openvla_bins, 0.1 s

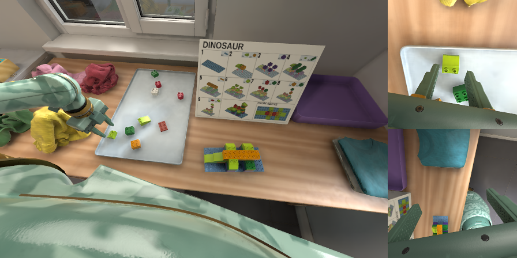R 558 10 167, 0 49 87, 24 85 -47, 110. L -349 0 515, 1 49 87, 30 -83 46, 44. Base. Camera 507, 0 -48 -87

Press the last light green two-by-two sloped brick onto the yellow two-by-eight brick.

128 128 128 128 128 128 255 128 128 128 128 128 128 101 128 128 128
